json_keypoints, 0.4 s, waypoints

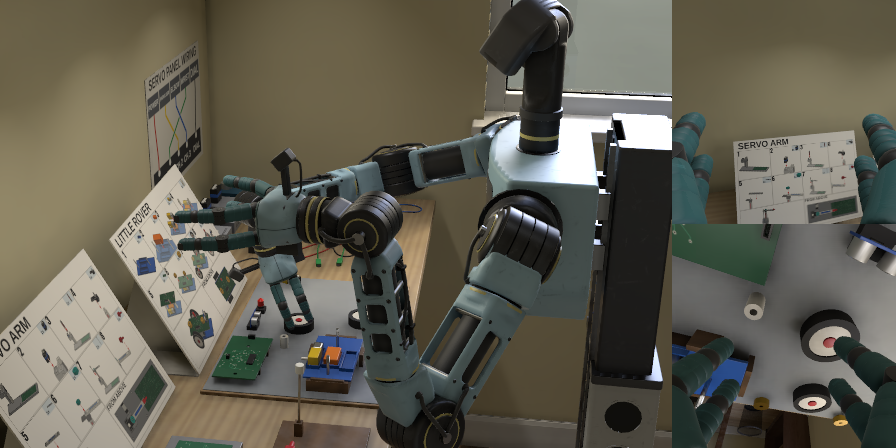R 485 -175 77, -30 -11 -95, 37 -93 -1, 73, tips 19 -45 131, 19 45 132, -19 44 131, -19 -44 131. L 471 373 485, 98 -19 -7, -19 -98 3, 112, tips 19 66 131, 19 -66 131, -19 -66 131, -19 66 131. Base. Camera 81 1598 980, 17 -91 -37, -98 -18 0
{"right": {"points": [521.4, -161.1, 190.6, 468.0, -131.1, 77.4, 502.3, -217.9, 76.7], "thumb": [18.5, -44.8, 131.2], "index": [18.6, 44.8, 131.6], "middle": [-18.6, 44.2, 131.4], "ring": [-18.6, -44.5, 131.4]}, "left": {"points": [353.1, 395.9, 493.9, 457.8, 308.0, 487.5, 483.2, 437.1, 483.3], "thumb": [18.6, 66.1, 131.0], "index": [18.6, -66.1, 131.0], "middle": [-18.6, -66.1, 131.0], "ring": [-18.6, 66.2, 131.0]}, "base": [0.0, 0.0, 0.000]}

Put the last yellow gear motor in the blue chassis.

{"right": {"points": [558.6, -325.4, 180.2, 506.8, -314.2, 62.8, 580.8, -372.4, 62.3], "thumb": [18.5, -45.1, 131.2], "index": [18.6, 45.3, 131.6], "middle": [-18.6, 44.7, 131.3], "ring": [-18.6, -45.1, 131.5]}, "left": {"points": [353.1, 395.4, 494.0, 457.9, 307.6, 487.6, 483.1, 436.8, 483.4]}}
